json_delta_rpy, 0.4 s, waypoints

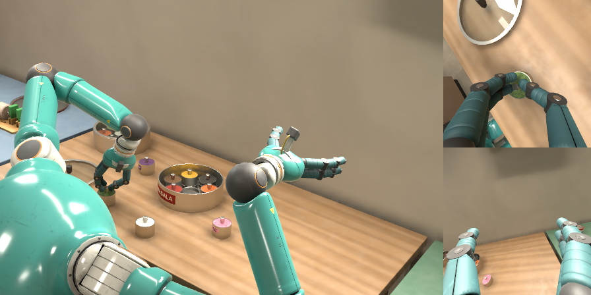R 495 -245 402, 92 40 -7, 37 -90 -22, 126, tips 0 -75 146, 12 74 147, -12 74 147. L 313 369 57, -17 40 -90, 89 -32 -31, 5, tips 0 11 145, 12 -8 147, -12 -13 147. Base. Camera -294 -1115 935, 50 75 -42, 85 -53 6

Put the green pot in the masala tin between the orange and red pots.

{"right": {"position": {"x": 0.0, "y": 0.3, "z": 0.1}}, "left": {"position": {"x": -0.8, "y": -0.2, "z": 1.1}, "rotation": {"roll": -0.1, "pitch": 0.1, "yaw": 0.0}, "grip": 0.00, "thumb": {"thumb_x": 0.0, "thumb_y": -9.5, "thumb_z": -3.3}, "index": {"index_x": 0.0, "index_y": 6.8, "index_z": -3.1}, "middle": {"middle_x": 0.0, "middle_y": 9.5, "middle_z": -3.6}}, "base": {"forward": -0.1, "left": 0.1, "turn_left": 0.0}}
